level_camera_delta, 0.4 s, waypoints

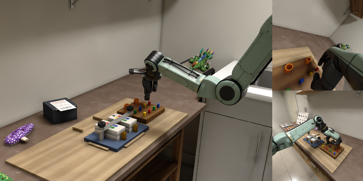R 78 585 1570, 0 100 9, 1 -9 100, 17, tips 22 31 128, 23 81 130, 8 52 89, -13 48 79. Base. Camera 1477, 2 33 94, 100 -5 0

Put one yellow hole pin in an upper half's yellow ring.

R500533501500499500501t500502500i500499500m500500500r500500499 B500500500
